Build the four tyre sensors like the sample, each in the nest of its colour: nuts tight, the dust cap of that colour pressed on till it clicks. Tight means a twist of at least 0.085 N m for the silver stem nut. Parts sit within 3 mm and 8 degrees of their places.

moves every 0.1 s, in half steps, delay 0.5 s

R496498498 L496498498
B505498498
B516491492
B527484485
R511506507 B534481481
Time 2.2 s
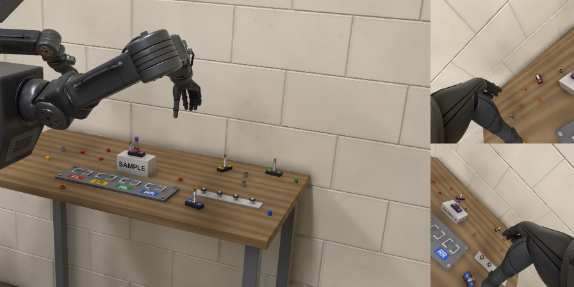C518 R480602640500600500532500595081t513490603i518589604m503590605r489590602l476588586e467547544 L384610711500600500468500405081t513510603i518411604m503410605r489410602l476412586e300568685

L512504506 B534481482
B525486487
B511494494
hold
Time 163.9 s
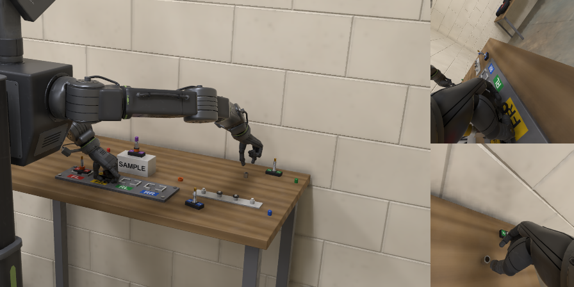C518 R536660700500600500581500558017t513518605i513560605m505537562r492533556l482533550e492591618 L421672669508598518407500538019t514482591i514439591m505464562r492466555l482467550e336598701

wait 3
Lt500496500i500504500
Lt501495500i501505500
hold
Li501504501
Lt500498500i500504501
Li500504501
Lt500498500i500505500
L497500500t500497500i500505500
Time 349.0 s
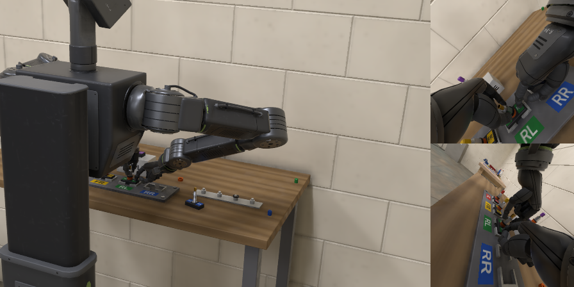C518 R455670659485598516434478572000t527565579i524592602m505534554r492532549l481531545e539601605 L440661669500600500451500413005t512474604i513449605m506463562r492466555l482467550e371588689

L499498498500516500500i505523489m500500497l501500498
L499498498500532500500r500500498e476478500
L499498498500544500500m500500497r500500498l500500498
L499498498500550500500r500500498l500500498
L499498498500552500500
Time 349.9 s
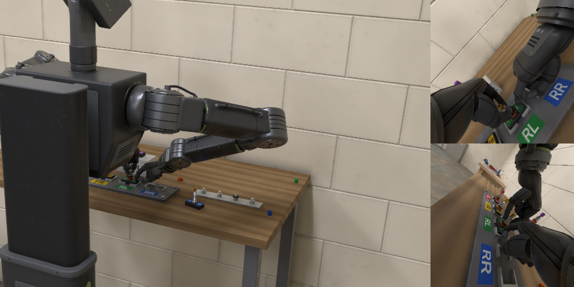C518 R455670659485597516434478572000t527565579i524592602m505534554r492532549l481531545e539601605 L439661669500600500436500423002t514472604i513451605m506463557r492466551l482467547e366585688

L499500498499550498500e468490493
L499498498500552500500e478492493
L500498497500552500500e480486496
Ri500492503 L500498497500552500500e490478498
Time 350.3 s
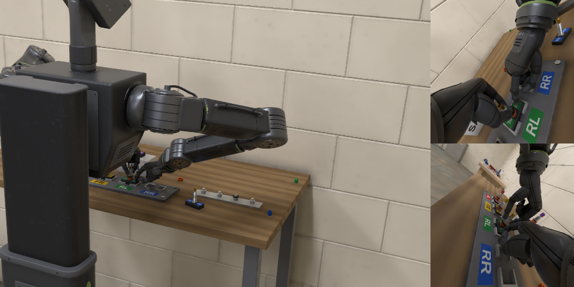C518 R455670659484597516434478571000t527565579i524592602m505534554r492532549l481531545e539601605 L440661669499600501417500445002t515471604i513451605m506463555r492466549l482467544e360582687

L500498497500548500500t497478491m500499499r500499499l500499499e499480498
L500498497499534498500
Lt497483493i503518492r500499500
Ri499493502 L499498498500508500500t499494498i501506498m500501501r500500501l500500501
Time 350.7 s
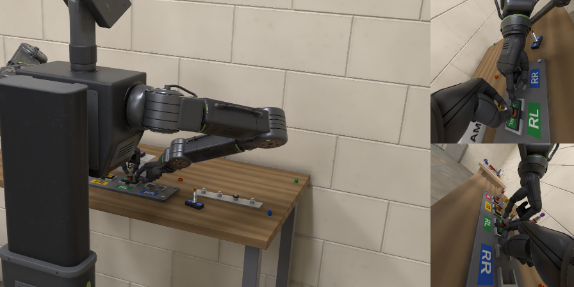C518 R455670659485597516434478572000t527565579i524592602m505534554r492532549l481531545e539601605 L440661669500600500404500471002t515471604i513450605m506463553r492466548l482466544e356580686

Lt500501500i500499500r500501501
Li500499500r500501500
Lt500502500i500499500l500501500
Lt500502500i500499500
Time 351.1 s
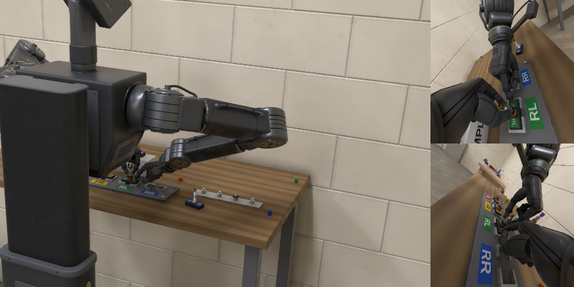C518 R456670659484597516434478572000t527565579i525592602m505534554r492532549l481531545e539601605 L440661669500600500400500495002t516471604i513450605m506462552r492465547l482465543e355578686

Lt500503500i500497500
hold
Lt499502500m500500501r500500501l501500501
Lt498501500m500500505r500500503
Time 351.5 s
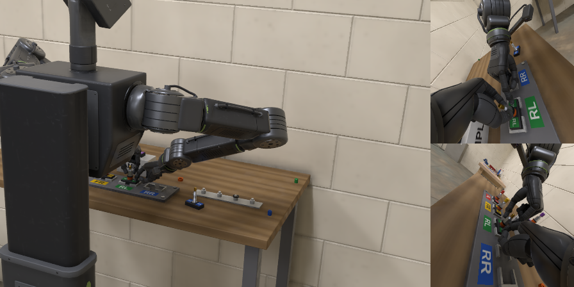C518 R455670659485597516434478572000t527565579i524592602m505534554r492532549l481531545e539601605 L440661669500600500400500497005t516473604i513448605m506463553r492465548l481465544e355577686

Lm499501506r500501503l501501504
Lt498501500m499502504r500501505
Lt498501500m500501503
Lm500500502r500500503
Lr500499503l500500501
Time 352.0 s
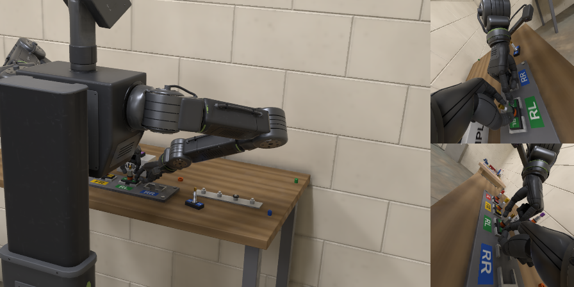C518 R455670659485597516434478572000t527565579i524592602m505534554r492532549l481531545e539601605 L440661669500600500400500497010t516476604i513445605m506463554r492466548l482466544e356577686

Lr500500502l500500501
Lm500499501l500500502
Ri499492502
L499500498m500499501
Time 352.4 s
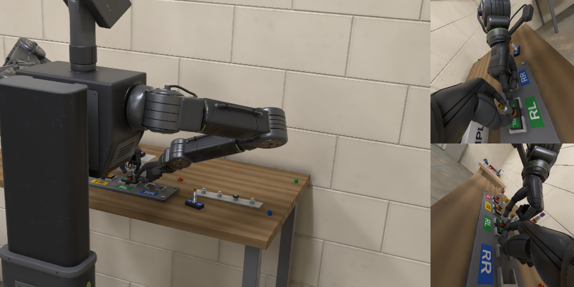C518 R455670659485597516434478572000t527565579i524592602m505534554r492532549l481531545e539601605 L440661669500600500400500497010t514477604i513444606m505465559r492467553l482467547e356577686

L497502497m500499501
hold
Lm500500501
L499500498
Ri499492503
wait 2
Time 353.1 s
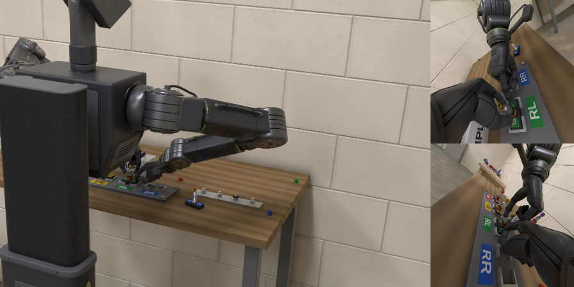C518 R455670659485598516434478572000t527565579i524592602m505534554r492532549l481531545e539601605 L439661669500600500400500497011t513477604i513444606m505463562r492467555l482467550e355578686

R500494497 L500484500e493496498
R500482497 L500468500e486486496
R502464496 L499454498e486478493
R508450493 L499446498500498500500t500503500i500497500e485474492
R524438488i501504499 L500438500500490500500t500505500i500495500
R540434482i501507498e522426468 L501434504500480500500
R553436475e528420450 L510428518500470500500
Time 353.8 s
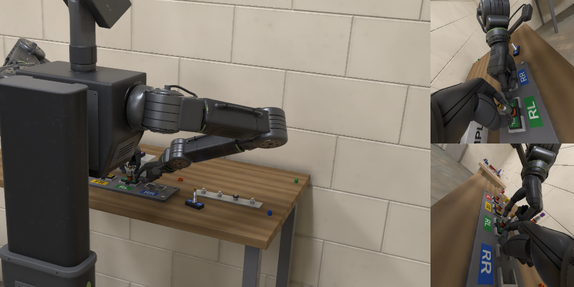C518 R456670659485598516434478572000t527565579i524591603m505534554r492532549l481531545e539600606 L439660669500600500400500497011t513477604i513444606m506464562r492467555l482467550e354577686

R559442473i500504498e524422442 L517428535500462500500e498476494
R553454475 L527436556500456500500e511470498
R542464482 L532450570500454500500e520476501
R526464488497498497500 L537466582502454499500e534482505
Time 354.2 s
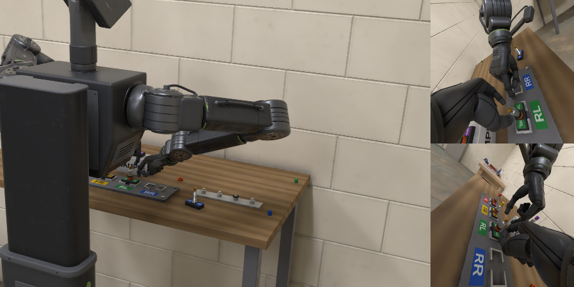C518 R458662658486598515434479572000t527565579i524587604m505534554r492532549l481531545e542592603 L439651669500600500400500494016t513481604i513441606m505464562r492467555l482467550e351573684

R518456490496496495500e498442486 L539480585502456499500e539492508
R520440483492492491500e491414481 L538488584502458499500e542498511
R533428471490488488500e485390465 L533496575502462499500e543502510
R556432457488488486500e494414429 L524498558502468499500
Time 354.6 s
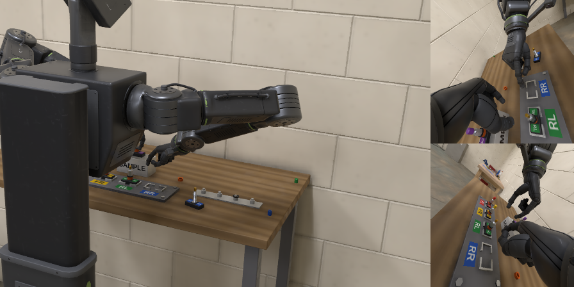C518 R467653654486598516434479572000t527565579i524592602m505534554r492532549l481531545e546581594 L442640676499600500404500473018t513482604i513439606m505464562r492467555l482467550e352568684

R573444444487488485500e509472389 L517498541502478499500
R580464436487486488500e519534370 L511498522502486499500
R577480430485482489500e516572375
R564492439486484491500e510576399 L503500503
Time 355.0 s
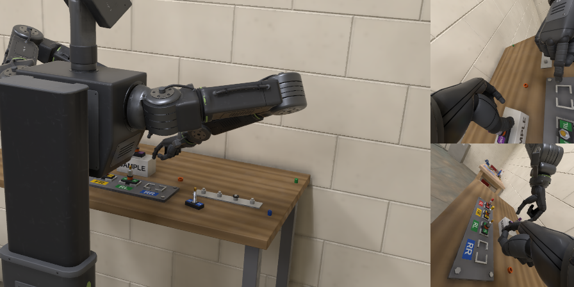C518 R471645652488599513431483570000t527565579i524592602m505534554r492532549l481531545e545568590 L449637690500600500414499450018t513482604i513439606m505464562r492467555l482467550e358567685

R547496454489488494500e502560429
R529500472e498536462
R514500485496496495500e498516486
hold
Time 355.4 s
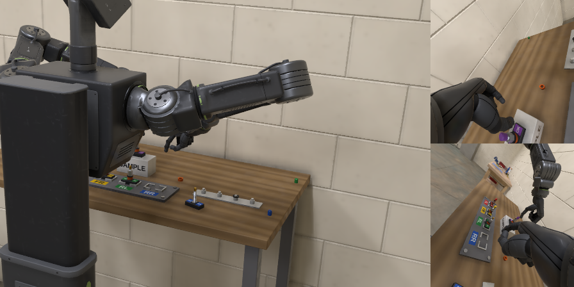C518 R482637644495600507426492567000t527565579i524592602m505534554r492532549l481531545e546566575 L451636696500600500420500440018t513482604i513439606m505464562r492467555l482467550e361567686

hold
hold
hold
hold
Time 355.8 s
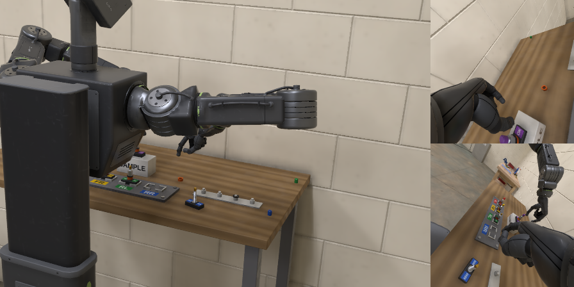C518 R492636636499600501421498562000t527565579i524592602m505534554r492532549l481531545e548577560 L452636697500600500421500439018t513482604i513439606m505464562r492467555l482467550e362567686

hold
L496498498
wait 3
Rt500499501
Rt499491511i499499501m500499507
Rt496470523i498498502m499504528r500500501l501501501
Rt491440525i497496503m500526546r500501503l501501502
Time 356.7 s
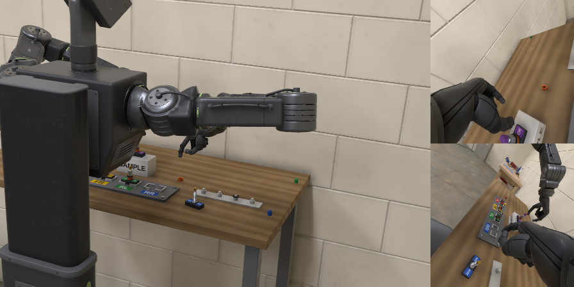C518 R492636636500600500421500561000t527565579i524592602m505534554r492532549l481531545e548577560 L452636697500600500421500439018t513482604i513439606m505464562r492467555l482467550e362567686

Rt489441516i497497502m501555543r500502505
Rt489452502m501552524l500501503
Rt493474496l500501503
Rm500512499
Rr500500501
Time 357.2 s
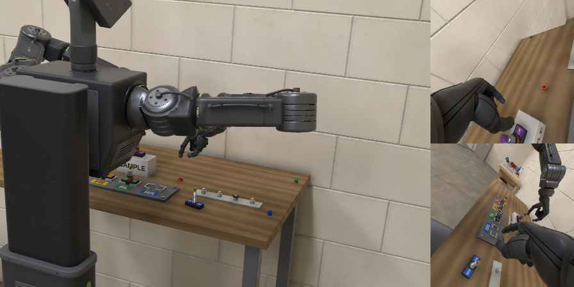C518 R492636636500600500421500561013t524539601i522591603m504536582r492532550l482532546e548577560 L452636697500600500421500439018t513482604i513439606m505464562r492467555l482467550e362567686

Li500499500
Lt500505501i500493501m499499506
Lt500515502i500483501m499494523
Lt500523500i503478500m498472539
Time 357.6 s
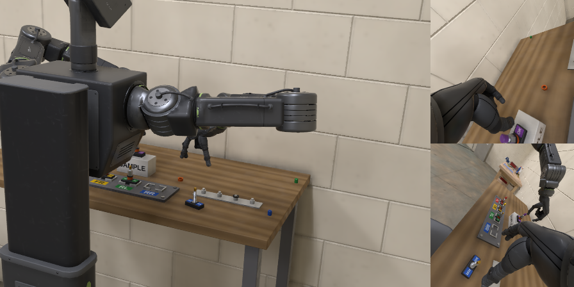C518 R492636636500600500421500561081t514493604i520589604m505587606r492534554l482533549e548577560 L452636697500600500421500439018t513482604i513439606m505464562r492467555l482467550e362567686

Lt500523498i505482499m501455535
Li504488497m501458519
Li504494498m501471504
Lm500486500
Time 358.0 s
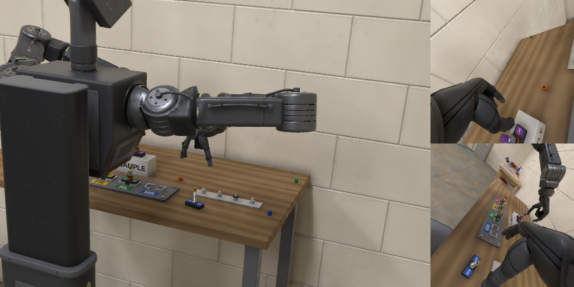C518 R492636636500600500421500561081t513490603i520589604m505589606r492533555l482533550e548577560 L452636697500600500421500439027t512487605i513431607m504463570r492467555l482467550e362567686

Lm500493500
Rt500504501i500499500m500499500
R496512498t500509501i500495501m500495500
R496532498i500494501e502510511
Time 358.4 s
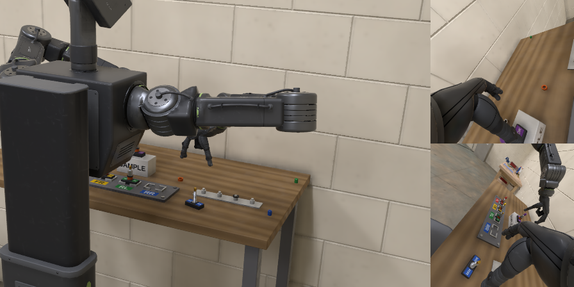C518 R492636636500600500421500561081t513490603i520589604m505589606r492533555l482533550e548577560 L452636697500600500421500439079t512509604i518415605m505420605r492467555l482467550e362567686

R497560500i500493501m500496500e504522517
R499584498t499502500i500495500m500496500e505528524
R499586498m500496500e505532524
R497572497t500502500i500501500m500499500e506528522
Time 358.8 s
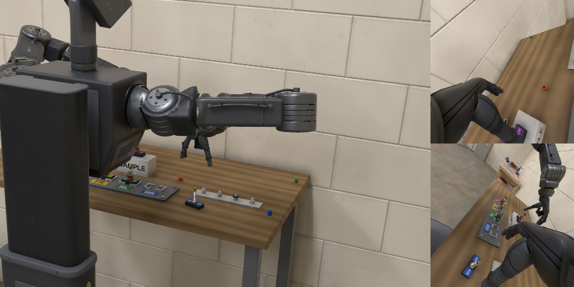C518 R492637635500600500421500561081t513493604i520587605m505588605r492533555l482533550e548577560 L452636697500600500421500439081t512510603i519414605m505411605r492467555l482467550e362567686

R497548497t500501500i500501500m500498500e502520514
Rt500499500i500499500m500498500e501510507
Rt500499500i500499500
hold
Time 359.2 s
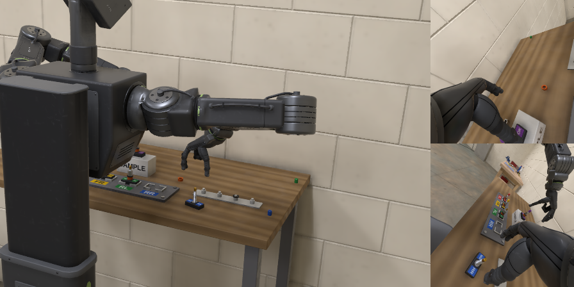C518 R492649636500600500421500561069t513499604i520579605m505582605r492533555l482533550e548581563 L452636697500600500421500439081t512510603i519414605m505411605r492467555l482467550e362567686

hold
R497514500
R499530498e501514513 Le503500500
R499548498e499524517
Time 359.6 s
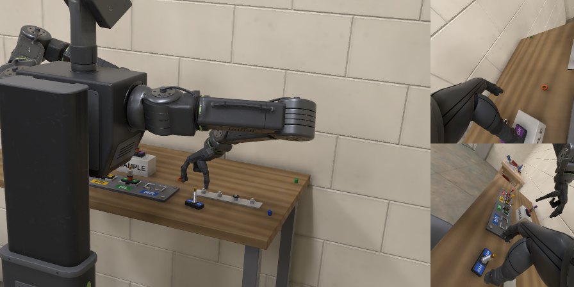C518 R492655635500600500421500561068t513499604i520579605m505580605r492533555l482533550e548584565 L452636697500600500421500439081t512510603i519414605m505411605r492467555l482467550e362567686

R499558498e500528518
R499556498
R497548497
R496538498
R497530497
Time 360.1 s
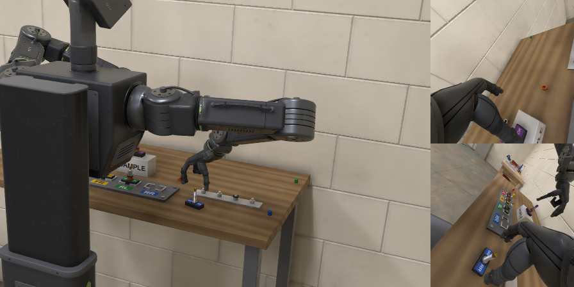C518 R492658636500600500421500561069t513499604i520580605m505580605r492533555l482533550e549586566 L452636697500600500421500439081t512510603i519414605m505411605r492467555l482467550e362567686

R499520498
hold
hold
Rt500503500i500498500m500498500
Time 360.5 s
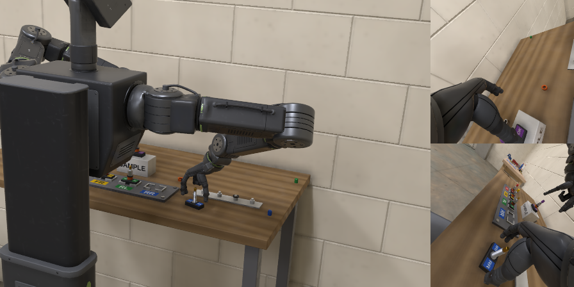C518 R492667636500600500421500561069t513499604i520580605m505580605r492533555l482533550e549589569 L452636697500600500421500439081t512510603i519414605m505411605r492467555l482467550e362567686

Rt500506500i500496500m500495500
Ri500496500
Rt500505500i500496500m500495500
Rt500505500i500496500m500495500
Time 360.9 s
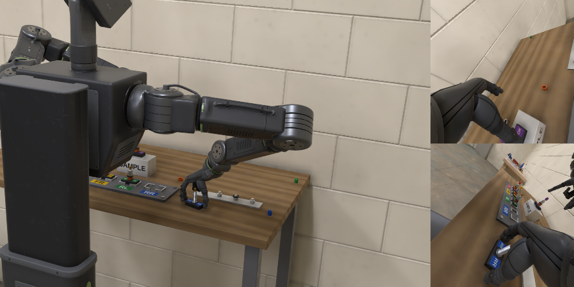C518 R492670635500600500421500561069t513499604i520580605m505580605r492533555l482533550e549590570 L452636697500600500421500439081t512510603i519414605m505411605r492467555l482467550e362567686

Rt500505500i500496500m500495500
Rt500505500i500495500m500495500
Rt500499500m500500499
Rt500504500i500499500m500499499
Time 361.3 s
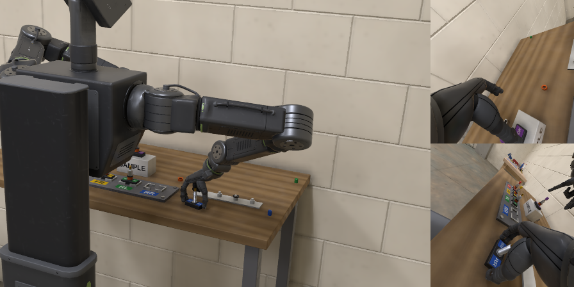C518 R492670635500600500421500561058t513504604i520576605m505575605r492533555l482533550e549590570 L452636697500600500421500439081t512510603i519414605m505411605r492467555l482467550e362567686

Rt500511500i500498500m500496499r500501499l500500499
Rt501517499i499495500m500493499r500500497l501500498
Rt501517499i499493500m500492500
R497496500i499492499m500491499r500500498l501500498
R497486500i500492500r500500498l501500498
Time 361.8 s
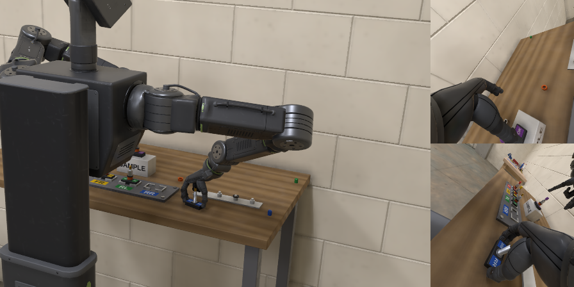C518 R492670636500600500421500561054t513505604i520572605m505572605r492533555l482533550e549590570 L452636697500600500421500439081t512510603i519414605m505411605r492467555l482467550e362567686

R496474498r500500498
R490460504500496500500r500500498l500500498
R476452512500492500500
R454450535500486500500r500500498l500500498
